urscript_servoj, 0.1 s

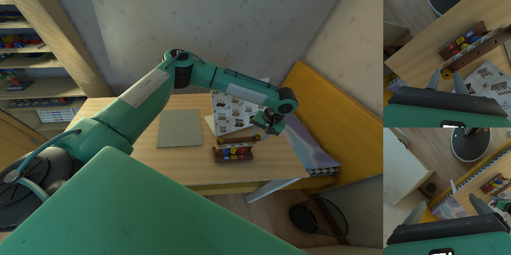R joints 7 113 20 120 -56 100 -144, 375 -419 463, 0 0 -100, 0 100 0, 110. L joints 93 5 -102 84 94 -79 65, 569 -88 165, 0 0 -100, 22 98 1, 34. Torso joints 670. Base. Head 27 51. Camera 123 32 655, 56 29 -78, 45 -89 0
servoj([0.1273, 1.9762, 0.3524, 2.0924, -0.9713, 1.7522, -2.5171]) # right
rq_move(0) # right
servoj([1.6259, 0.0830, -1.7831, 1.4582, 1.6448, -1.3729, 1.1389]) # left
rq_move(176) # left
set_torso([0.670])
set_base([0.000, 0.000, 0.0000])
set_head([0.4698, 0.8888])

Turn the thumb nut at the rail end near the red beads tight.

servoj([0.1279, 1.9692, 0.3473, 2.0995, -0.9786, 1.7488, -2.5135]) # right
servoj([1.6242, 0.0796, -1.7902, 1.4517, 1.6483, -1.3677, 1.5798]) # left
set_torso([0.674])
set_base([0.000, 0.000, -0.0002])
set_head([0.4668, 0.8885])
